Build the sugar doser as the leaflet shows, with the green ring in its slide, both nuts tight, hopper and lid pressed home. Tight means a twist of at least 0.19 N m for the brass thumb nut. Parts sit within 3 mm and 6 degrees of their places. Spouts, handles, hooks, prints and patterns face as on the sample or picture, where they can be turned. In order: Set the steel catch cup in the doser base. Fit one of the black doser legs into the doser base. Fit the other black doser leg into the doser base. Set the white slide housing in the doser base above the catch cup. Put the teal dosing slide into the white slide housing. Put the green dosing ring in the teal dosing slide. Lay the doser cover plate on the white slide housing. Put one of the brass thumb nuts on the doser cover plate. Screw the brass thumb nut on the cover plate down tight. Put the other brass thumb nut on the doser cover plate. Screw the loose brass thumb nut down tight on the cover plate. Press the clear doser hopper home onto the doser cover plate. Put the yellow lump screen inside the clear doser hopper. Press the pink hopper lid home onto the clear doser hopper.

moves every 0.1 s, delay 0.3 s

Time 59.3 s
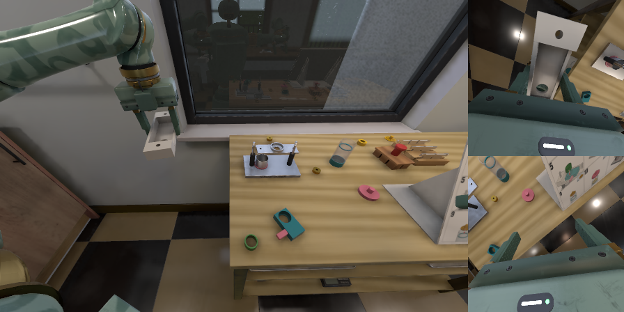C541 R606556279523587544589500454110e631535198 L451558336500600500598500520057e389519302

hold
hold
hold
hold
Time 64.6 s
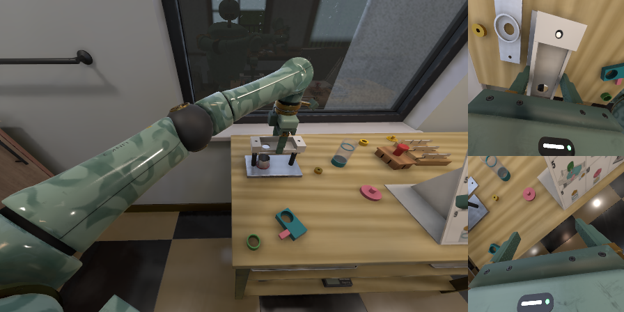C541 R606556279523587544589500454110e630535199 L533584356496600502501502400057e475540317

hold
L500500500
hold
L500501500500500500519
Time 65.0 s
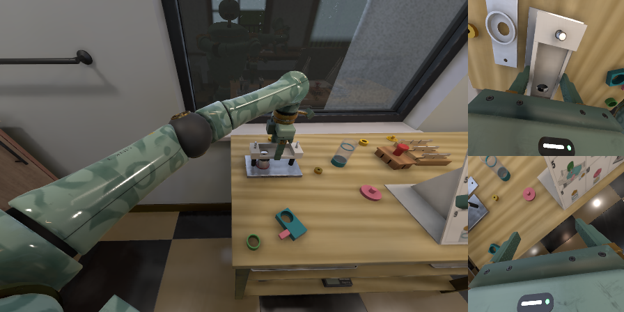C541 R606556279523587544589500454110e630535198 L533590356496600501501501400057e474543317

hold
hold
hold
hold
hold
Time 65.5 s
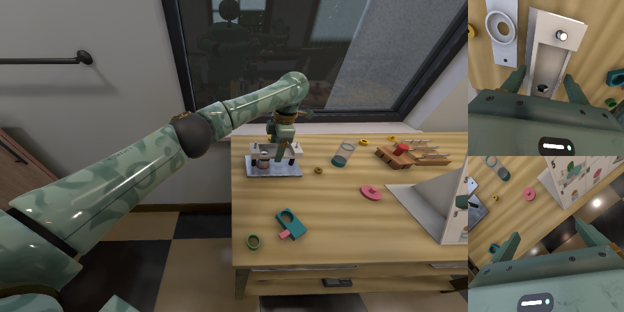C541 R606556279523587544589500454110e630535198 L533590356496600501501501400076e474543317

L500489500e500490501
L500478499
L501470496
L501467491500499498500
L501468480500496495500
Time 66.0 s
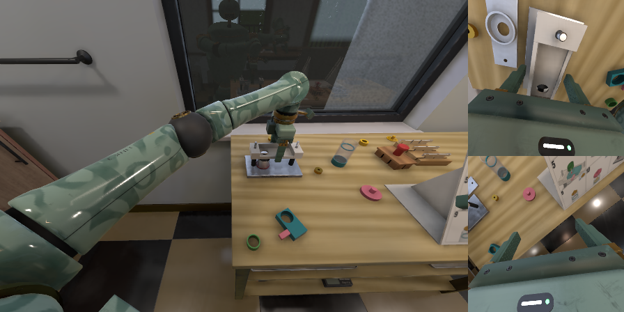C541 R606556279523587544589500454110e630535198 L533589356496600501501501400076e474542317

L501470469500493492500
L500474460501491490500
L499479454501490489500
L497493451501489489500
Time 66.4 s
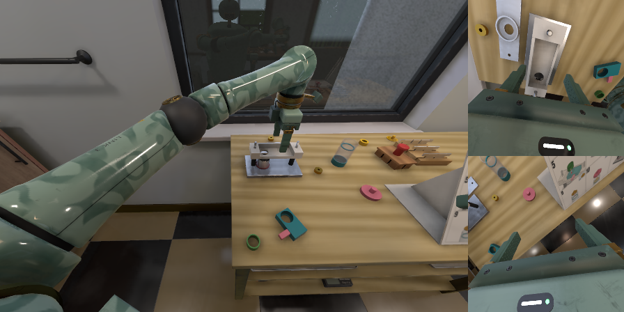C541 R606556279523587544589500454110e630535198 L533575352499600502504502400076e470535318

L496506452501489489500
L495518454501489489500
L495525457502490489500
L495528458502491490500
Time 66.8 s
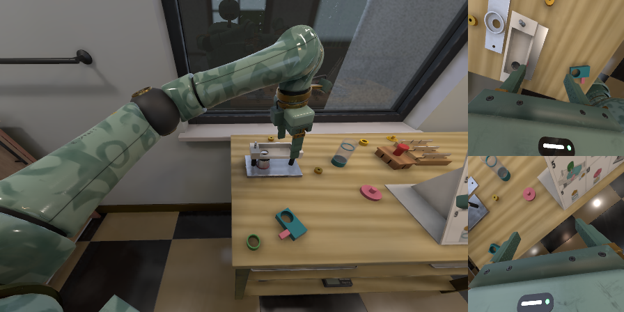C541 R606556279523587544589500454110e630535198 L534568333515599506519504402076e456534323

L495529458502491490500
L495528460502491491500
L495526462502491491500
L495520469502493492500
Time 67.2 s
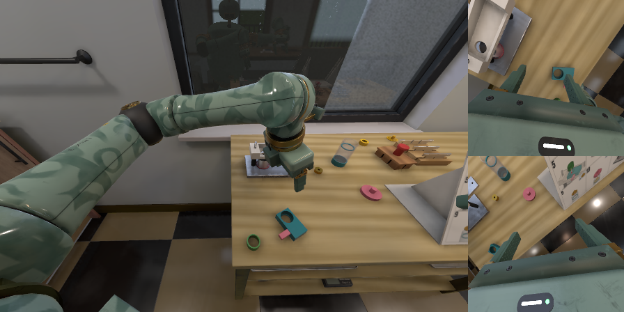C541 R606556279523587544589500454110e630535198 L532577314530594514534503406076e447542324

L496515477501495494500
L498508488
hold
L500500499
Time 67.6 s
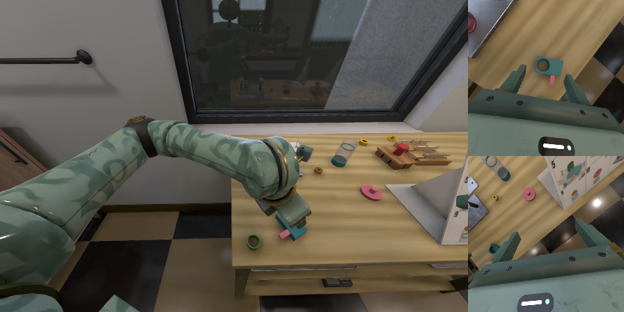C541 R606556279523587544589500454110e630534198 L529588298540589522546501411076e446550324

hold
L500501500500500500523
L502507502
L505513504
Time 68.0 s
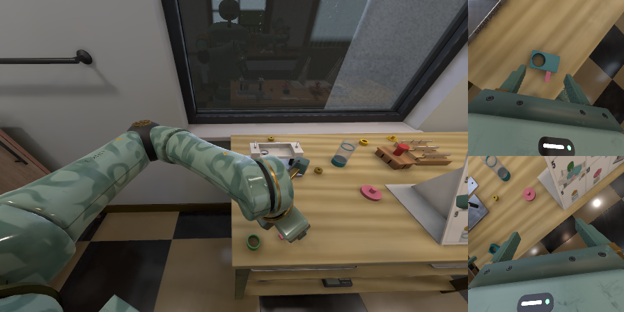C541 R606556279523587544589500454110e630535198 L529590295542588523548500412076e447552323

L508519506
L509522506
L509522506
L509518505
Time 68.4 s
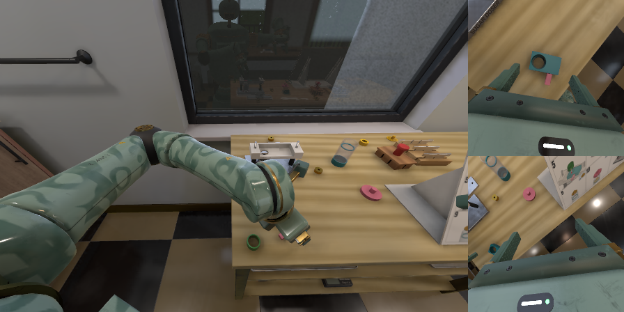C541 R606556279523587544589500454110e630535198 L531595296542588523548500412099e447555323

L508515504
L506512503
L503507502
hold
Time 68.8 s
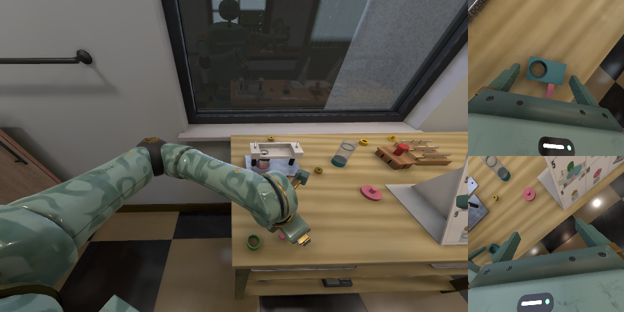C541 R606556279523587544589500454110e630534198 L535604299542588523547500412099e448562321

hold
L499499499
L499499499500500500460
L500499500500500500460
L500499500500500500460
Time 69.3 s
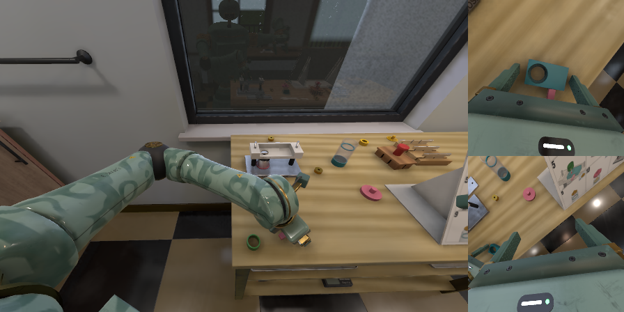C541 R606556279523587544589500454110e630535198 L536607299542588523547500412099e449565320

L500499499500500500490
L499499499500500500490
L499499500500500500490
hold
L500500500
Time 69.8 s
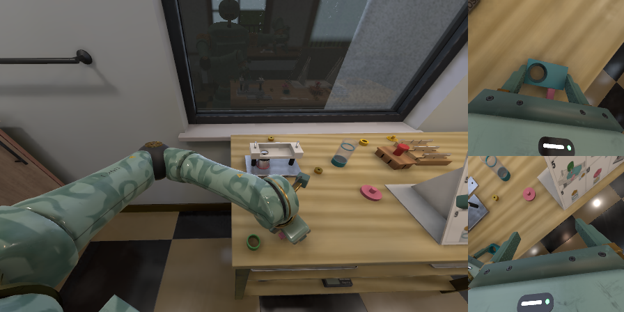C541 R606556279523587544589500454110e630534198 L536606299542588523547500412073e449564320

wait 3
L500489499
L500478500500499500500
L499471508500494500500
L498469516500488500500
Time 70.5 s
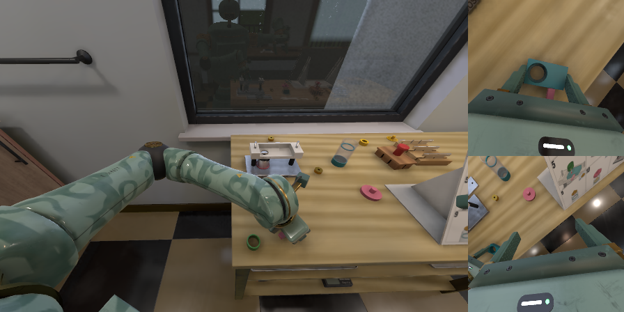C541 R606556279523587544589500454110e630535198 L536607299542588523547500412073e448565320

L498468527500480500500
L498468535500474500500e507468504
L497468538500472500500e507468502
L496470540500471500500
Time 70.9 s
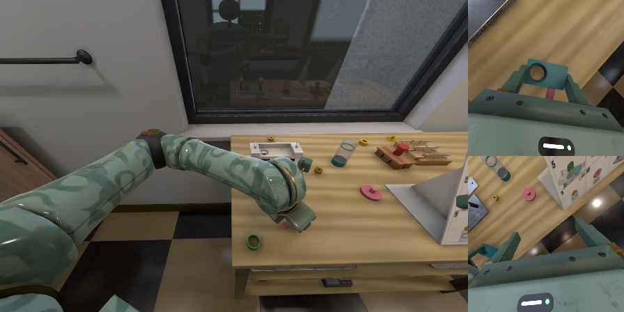C541 R606556279523587544589500454110e630535198 L536595303540588526556500417073e450555322

L496474542500471500500
L497479542500472500500
L496482543500472500500
L496487541500474500500
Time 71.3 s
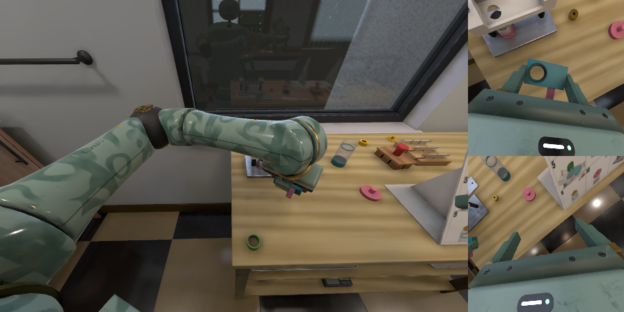C541 R606556279523587544589500454110e630535199 L534582320526588541585500447073e453541324

L497491535500479500500
L497494526501485500500
L498497513501492500500
L499499504
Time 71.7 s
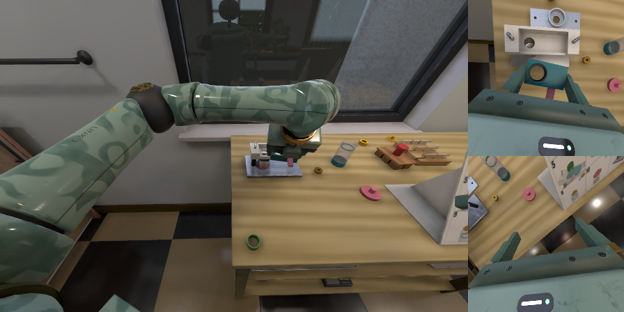C541 R606556279523587544589500454110e630535198 L533575339506588547599500487073e457531323

hold
L500500499500500500500
hold
L500500500
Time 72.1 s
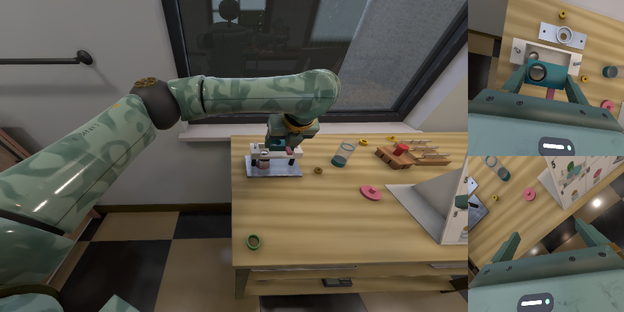C541 R606556279523587544589500454110e630535198 L532573347499588548600500501073e460529322

L500503507
L501508514
L501512520500499500500
L500514521
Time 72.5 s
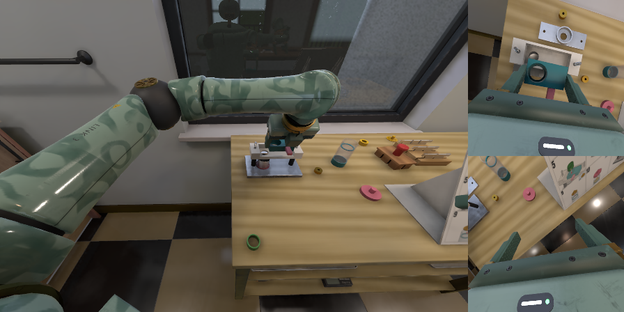C541 R606556279523587544589500454110e630535198 L532573347499588548600500501073e460530322

L500515514
L500515507
L500513503
L500511502
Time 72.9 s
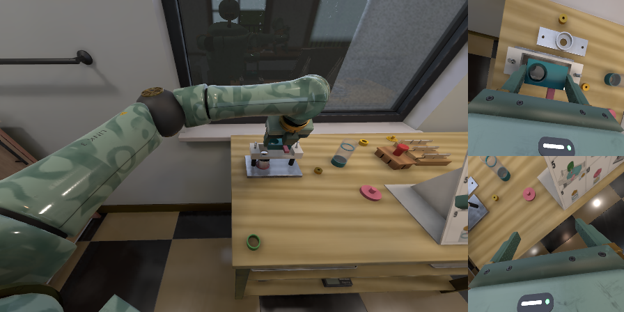C541 R606556279523587544589500454110e630535198 L532578354499588548600501502073e461534322

L499511501
L499511500
L500506500
L500502499
